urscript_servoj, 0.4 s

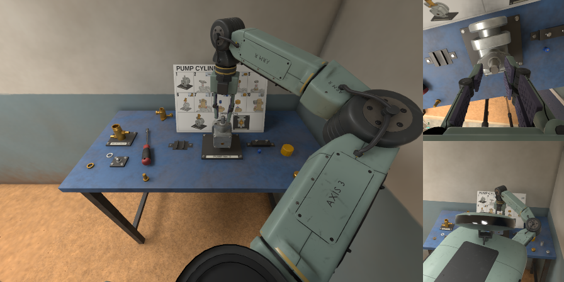R joints 36 113 -77 91 -66 101 56, 713 128 170, 0 0 -100, 8 -100 0, 34. Torso joints 559. Base. Camera 235 24 493, 70 21 -69, 29 -96 0
servoj([0.6196, 1.9806, -1.3397, 1.5856, -1.1499, 1.7715, 0.9781])
rq_move(182)
set_torso([0.559])
set_base([0.000, 0.000, 0.0000])

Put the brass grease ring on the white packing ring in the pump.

servoj([0.6093, 1.9911, -1.1822, 1.7639, -1.1542, 1.7121, 1.2091])
rq_move(170)
set_base([0.000, 0.000, 0.0001])
